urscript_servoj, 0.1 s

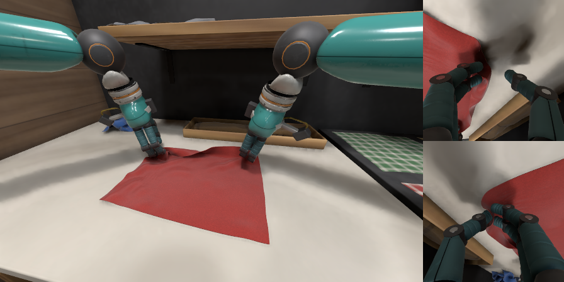R joints 72 35 -62 91 60 -77 -89, 525 -29 35, 26 17 -95, -90 41 -17, 0, tips 0 -9 146, 12 4 147, -12 4 147. L joints 62 62 -58 100 70 -69 -104, 523 232 36, 27 -14 -95, 88 43 19, 34, tips 0 26 146, 12 -24 147, -12 -25 147. Torso joints 478. Base. Head 10 28. Camera 198 16 240, 87 15 -47, 17 -98 0
servoj([1.2548, 0.6031, -1.0799, 1.5843, 1.0533, -1.3454, -1.5547]) # right
rq_move(255) # right
set_thumb([0.000, -0.009, 0.146]) # right
set_index([0.012, 0.004, 0.147]) # right
set_middle([-0.012, 0.004, 0.147]) # right
servoj([1.0860, 1.0825, -1.0126, 1.7466, 1.2206, -1.2068, -1.8233]) # left
rq_move(186) # left
set_thumb([0.000, 0.026, 0.146]) # left
set_index([0.012, -0.024, 0.147]) # left
set_middle([-0.012, -0.025, 0.147]) # left
set_torso([0.478])
set_base([0.000, 0.000, 0.0000])
set_head([0.1754, 0.4900])

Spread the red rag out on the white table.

set_thumb([0.000, 0.018, 0.130]) # right
set_index([0.012, -0.017, 0.136]) # right
set_middle([-0.012, -0.017, 0.135]) # right
servoj([1.1040, 1.0858, -1.0042, 1.7449, 1.2541, -1.2342, -1.8297]) # left
rq_move(185) # left
set_index([0.012, -0.025, 0.147]) # left
set_middle([-0.012, -0.026, 0.146]) # left
set_base([0.000, 0.000, 0.0001])
set_head([0.1758, 0.4878])
